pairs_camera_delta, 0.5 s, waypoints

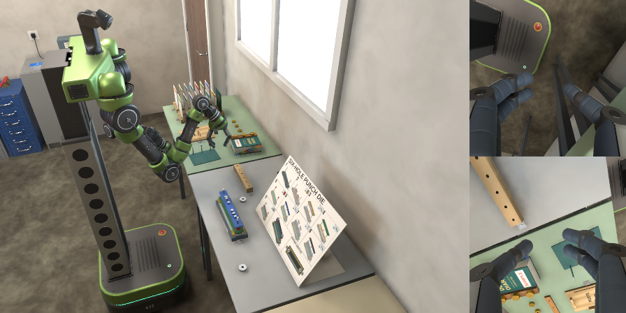R -76 -62 1752, 3 82 57, -100 3 1, 38, tips 0 -28 145, 12 27 146, -12 27 146. L -362 58 1918, 3 82 57, 81 -35 47, 38, tips 0 28 146, 12 -27 147, -12 -27 147. Base. Camera 1935, -2 -82 -57

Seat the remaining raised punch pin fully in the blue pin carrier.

R: position x=+1 y=+2 z=-2 rotation rx=+0.2 ry=+0.0 rz=+0.0 thumb thumb_x=+0 thumb_y=+0 thumb_z=+0 index index_x=+0 index_y=-1 index_z=+0 middle middle_x=+0 middle_y=+0 middle_z=+0 | L: position x=+1 y=+1 z=-2 rotation rx=+0.2 ry=+0.0 rz=+0.0 grip=-1 thumb thumb_x=+0 thumb_y=+0 thumb_z=+0 index index_x=+0 index_y=+0 index_z=+0 middle middle_x=+0 middle_y=+0 middle_z=+0 | base forward=-1 left=-86 turn_left=+0.1
